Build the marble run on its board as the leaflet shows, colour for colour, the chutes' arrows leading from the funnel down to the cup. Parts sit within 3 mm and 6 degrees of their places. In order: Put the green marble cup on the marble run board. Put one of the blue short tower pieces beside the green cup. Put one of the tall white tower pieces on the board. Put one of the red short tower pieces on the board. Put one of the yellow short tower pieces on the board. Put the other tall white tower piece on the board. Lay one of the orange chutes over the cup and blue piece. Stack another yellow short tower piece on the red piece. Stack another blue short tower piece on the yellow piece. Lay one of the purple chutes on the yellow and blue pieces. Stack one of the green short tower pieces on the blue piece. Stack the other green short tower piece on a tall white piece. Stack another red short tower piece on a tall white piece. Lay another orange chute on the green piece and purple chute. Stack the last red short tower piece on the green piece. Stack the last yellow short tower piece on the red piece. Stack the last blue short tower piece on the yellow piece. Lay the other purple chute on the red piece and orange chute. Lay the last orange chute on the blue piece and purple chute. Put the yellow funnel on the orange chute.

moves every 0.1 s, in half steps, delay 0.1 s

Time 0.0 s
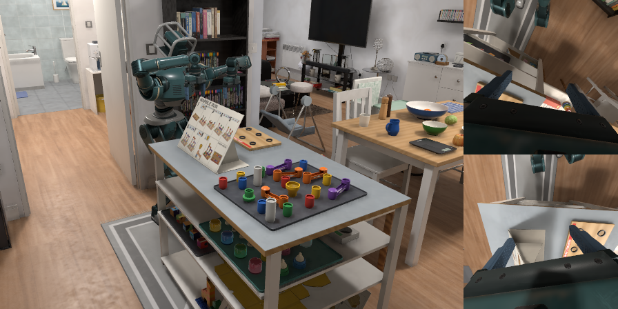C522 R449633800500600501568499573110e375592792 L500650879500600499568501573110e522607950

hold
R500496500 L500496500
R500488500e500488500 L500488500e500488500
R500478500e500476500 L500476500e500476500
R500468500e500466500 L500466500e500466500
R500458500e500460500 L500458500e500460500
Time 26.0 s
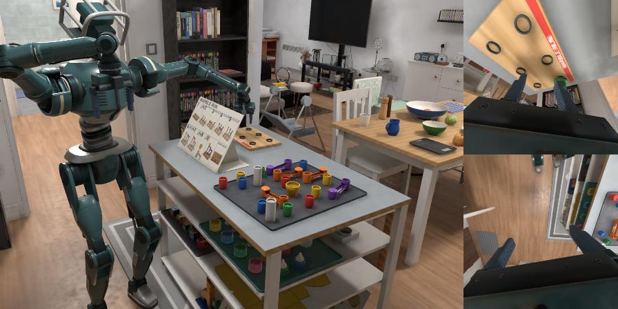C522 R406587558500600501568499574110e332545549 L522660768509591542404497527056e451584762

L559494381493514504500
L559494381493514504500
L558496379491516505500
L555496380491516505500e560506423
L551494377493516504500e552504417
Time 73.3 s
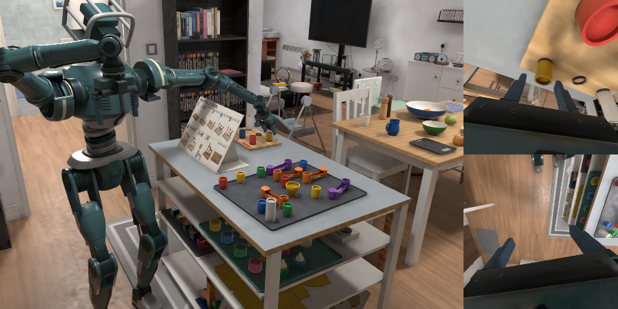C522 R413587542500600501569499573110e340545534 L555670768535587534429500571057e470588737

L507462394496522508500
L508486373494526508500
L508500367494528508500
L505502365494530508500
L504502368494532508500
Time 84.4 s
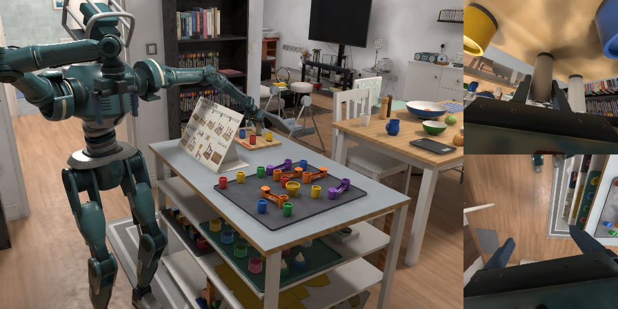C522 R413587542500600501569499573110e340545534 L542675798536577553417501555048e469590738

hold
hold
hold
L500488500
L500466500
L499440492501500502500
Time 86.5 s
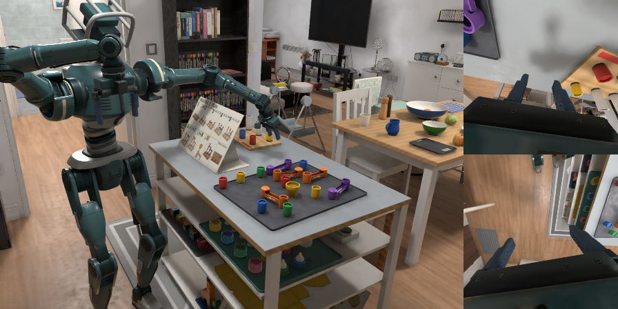C522 R413587542500600501569499573110e340545534 L556663714533590528443496582049e476591730

L519510373494516506500
L520506373493516504500
L519506375493516504500
L519504375495514504500
L519508380495510504500
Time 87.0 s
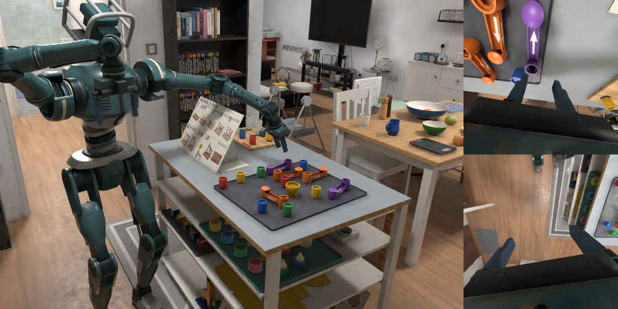C522 R413587542500600501569499573110e340545534 L562665679532593517456499590049e486598710

L516518391496508501500
L513526420498506501500
L507530458
L502524482
L501514496
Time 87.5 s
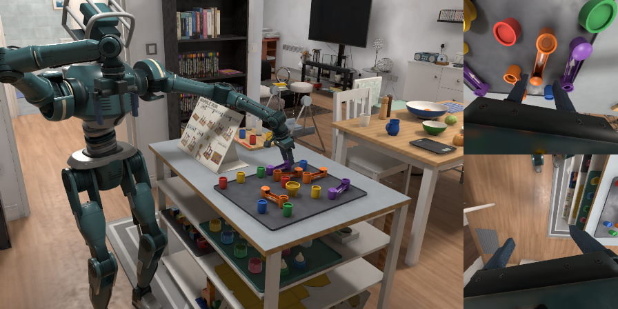C522 R413587542500600501569499573110e340545534 L565671658531594514461499592049e489603693

hold
hold
L500500500
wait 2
L500522500
L501544502
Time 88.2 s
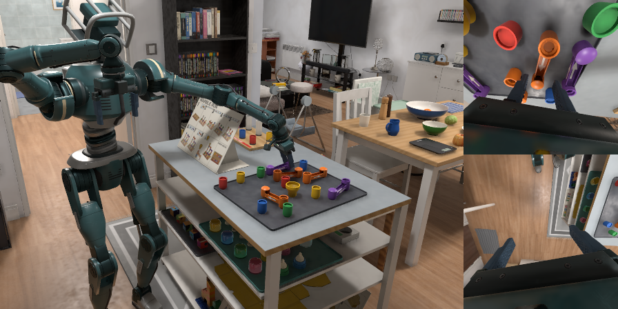C522 R413587542500600501569499573110e340545534 L565673657531594513461500592049e488604692

L500556500e495518479
L500554500
L500542500
L498530501
L499514498
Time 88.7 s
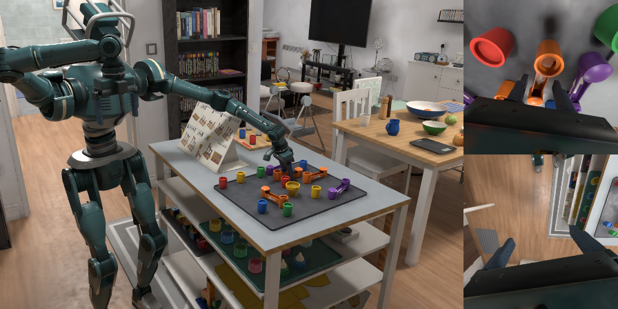C522 R413587542500600501569499573110e340545534 L565685657531594514461500592049e487609687

L500504500
hold
L500500500500500500464
L500500500
hold
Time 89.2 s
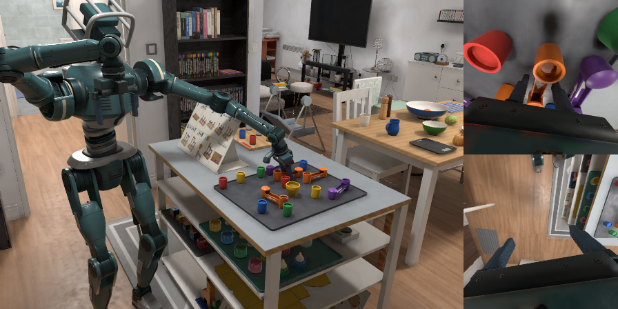C522 R413587542500600501569499573110e340545534 L565687657531594514461500592037e487610686

hold
hold
hold
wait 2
L500476500
L499448504500498500500
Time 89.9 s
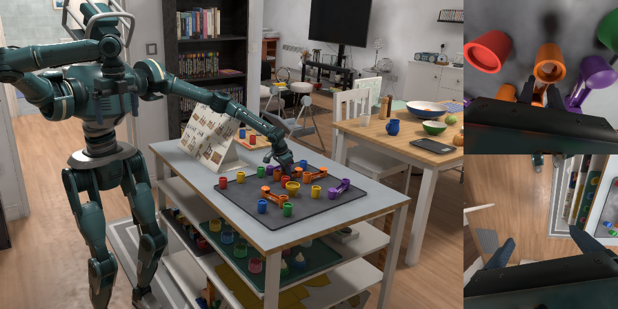C522 R413587542500600501569499573110e340545534 L565687657531594514461500592025e487609687

L497424522498490501500
L492416545495482504500
L487432580493474504500
L480460610493468504500
L473480625496464506500e479470589
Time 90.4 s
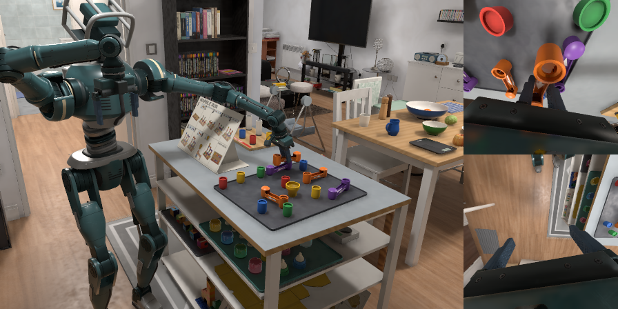C522 R413587542500600501569499573110e340545534 L563668670528595515447502585025e486600707

L465488628496460506500
L457490622496456506500
L449492625496452506500
L443492620496450506500
L439490620497450505500
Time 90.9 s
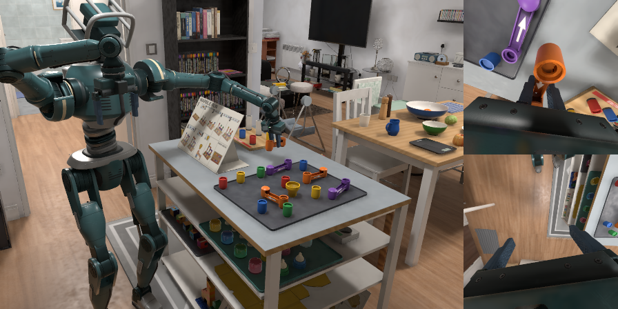C522 R413587542500600501569499573110e340545534 L551665705516597519417503556025e477592729

L435490615500450506500
L433490613502448506500
L431492614503448503500
L430492612505450503500
L429490610505450503500e454470539
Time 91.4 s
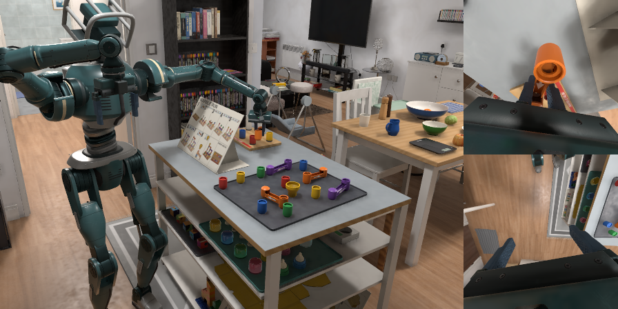C522 R413587542500600501569499573110e340545534 L533663736502597524401499511025e464581743

L431490610507452502500e454472532
L429492610507456502500
L430490612509460501500
L432490612509462501500
L431492610506466500500
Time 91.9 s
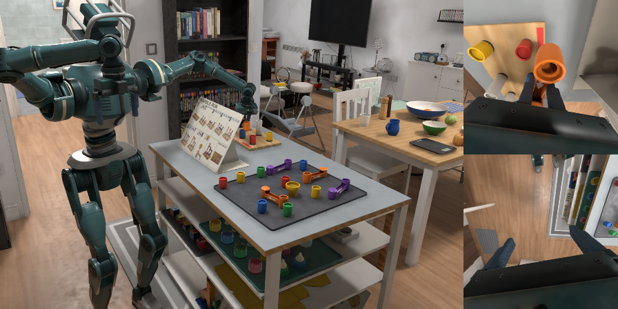C522 R413587542500600501569499573110e340545534 L513661767489595528405498469025e452573750

L435502602506474500500
L445512586506480500500
L466522556
L484526529
L495520510
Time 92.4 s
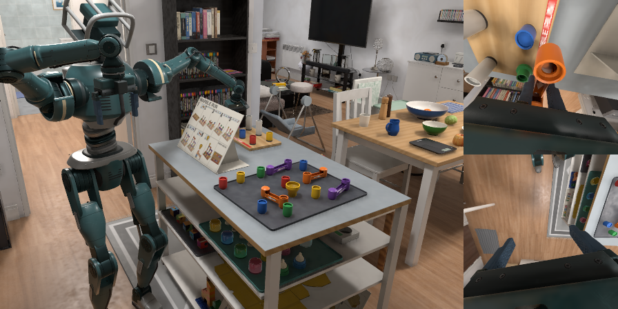C522 R413587542500600501569499573110e340545534 L500664788484594530413500451025e449572752

hold
L500502500500500500500
hold
hold
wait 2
L517502507
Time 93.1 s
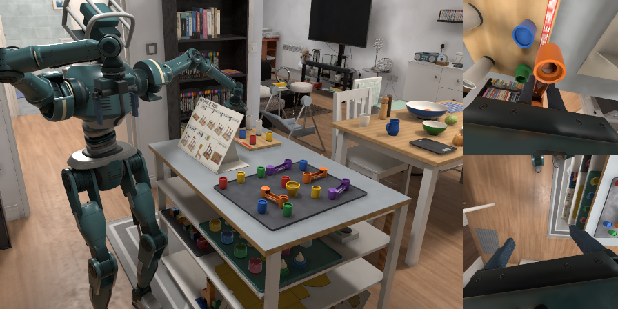C522 R413587542500600501569499573110e340545534 L499666789484594530413500451025e449572752

L535504518498498501500
L545508521
L543510521
L528512514
L515514508
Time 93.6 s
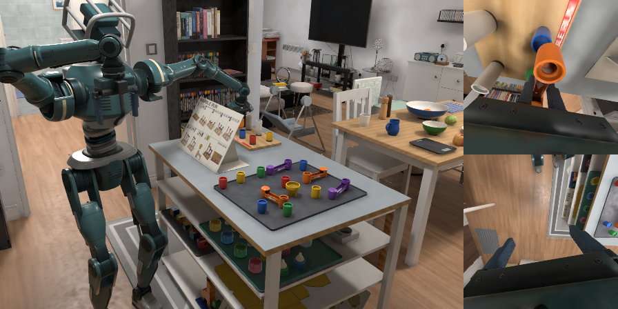C522 R413587542500600501569499573110e340545534 L508668794483594528413499450025e460581747

L505518503
L501520502
L500518500
L500514500
L500510500
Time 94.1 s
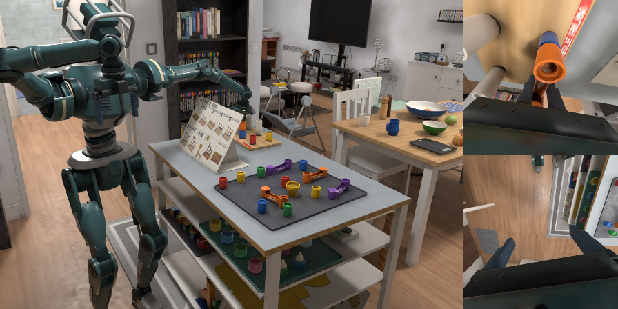C522 R413587542500600501569499573110e340545534 L510673794483594529413500451025e463585744

L500506500
hold
hold
L500502500503500501524
hold
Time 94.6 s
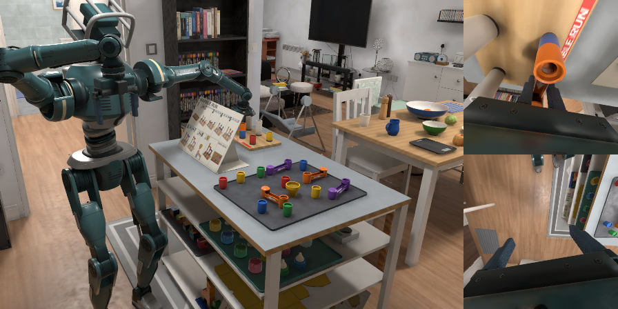C522 R413587542500600501569499573110e340545534 L509674794483594529413500451026e463585744

L500502500500500500500
hold
hold
hold
L500496500
L500476500
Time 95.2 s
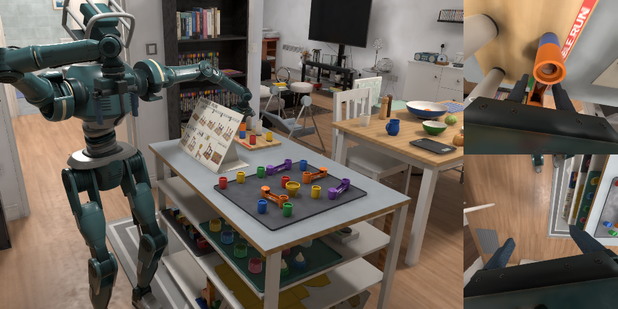C522 R413587542500600501569499573110e340545534 L509674794483594529413500451049e463585744

L501452496498502501500
L508432478496508501500
L517426456496518499508
L531446424494528500500e468474519
L543472395490534501500
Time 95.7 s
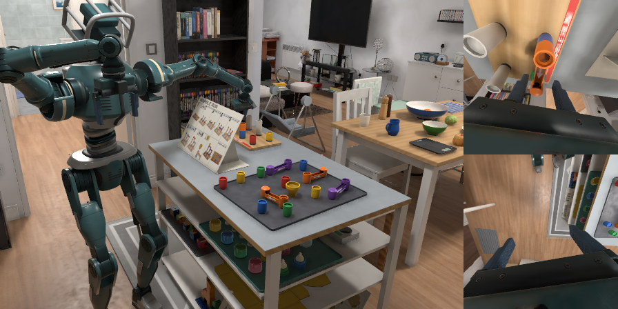C522 R413587542500600501569499573110e340545534 L512659788486595529409499459055e454577750

L550492380488542502500
L548500380490546501500
L548502378490548501500
L548502378489552499500
L550502378489556498500
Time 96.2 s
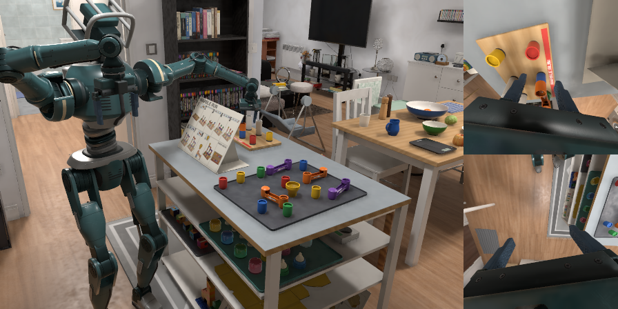C522 R413587542500600501569499573110e340545534 L524656759495597524400496496057e457577748

L550502378491558497500
L550502378493558498500
L550502380494558496500
L550502378496560495500
L550500378500560494500
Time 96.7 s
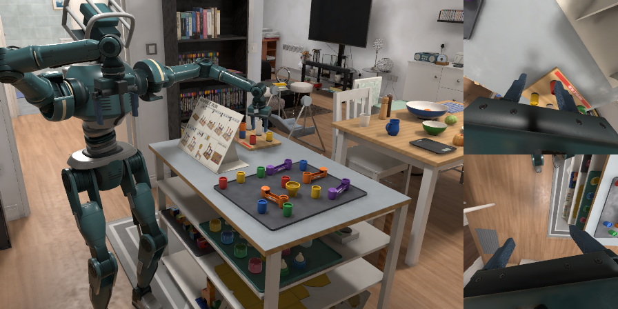C522 R413587542500600501569499573110e340545534 L539657722510598515415501553057e468584740

L548500380501558491500
L550500380501558491500
L550500378501554491500e543524441
L548500380503550491500e545518432
L548498380505548490500e542522425
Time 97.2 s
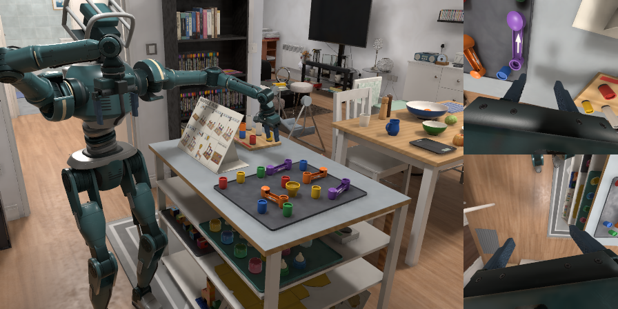C522 R413587542500600501569499573110e340545534 L553657689524597508455504589057e480591724

L546500381506544492500e538526418
L544500386506536492500e537520409
L543498395506530492500
L533500417504522494500
L523500442503514495500
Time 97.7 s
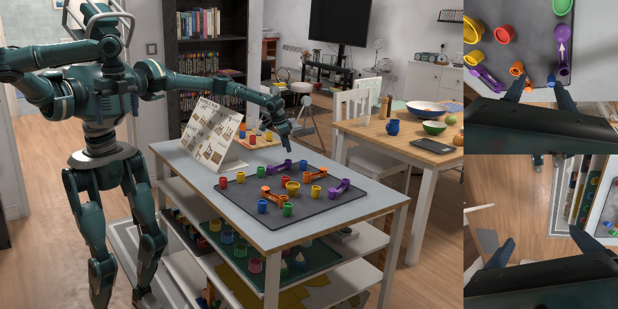C522 R413587542500600501569499573110e340545534 L565656658533594503490501600057e489596701

L511500471
hold
hold
hold
L500500500 B501500500
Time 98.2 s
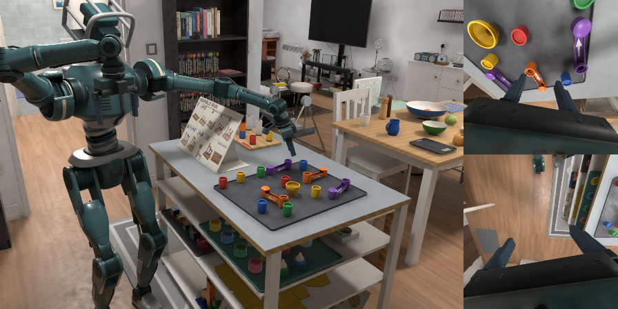C522 R413587542500600501569499573110e340545534 L567656653534594502494500600057e489597697

B508498499
B521494499
B536490498
B547486497
B553484496
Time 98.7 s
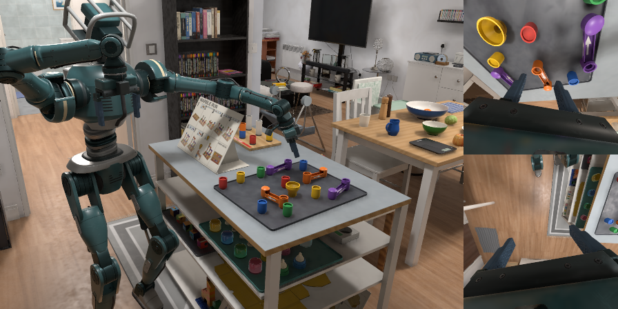C522 R418587532500600501569499572110e346545522 L573656642535594502494500600057e497597684

B555484496
B551486497
B543488497
B532491498
B518495499
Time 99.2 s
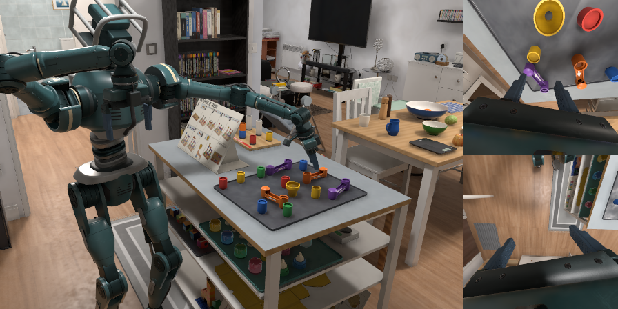C522 R432587506500600501570499571110e358545499 L588657614534594502496500600057e511597659

hold
hold
hold
hold
hold
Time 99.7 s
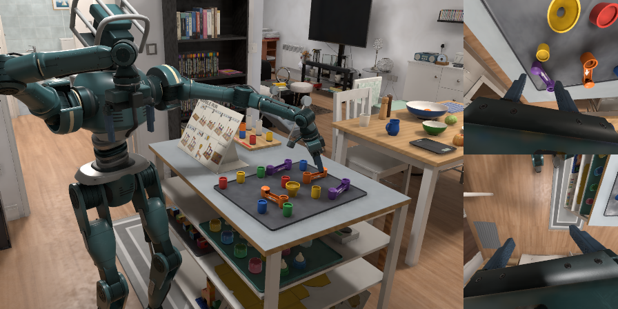C522 R432587505500600501570499571110e359545498 L589656613535594501496500600057e511597658

hold
hold
hold
hold
L500518500
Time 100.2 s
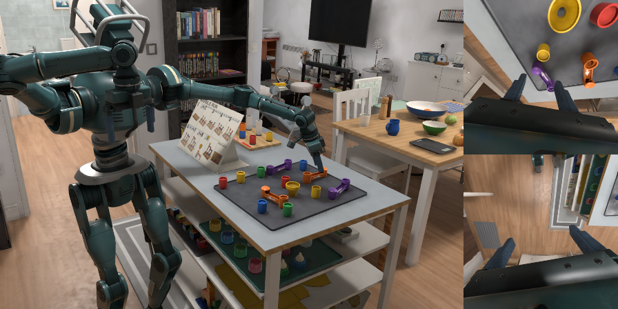C522 R433587504500600501570499571110e359545498 L589656612534594501496500600057e511597658

L500538500
L500556500
L498562501
L497550499
L500534500
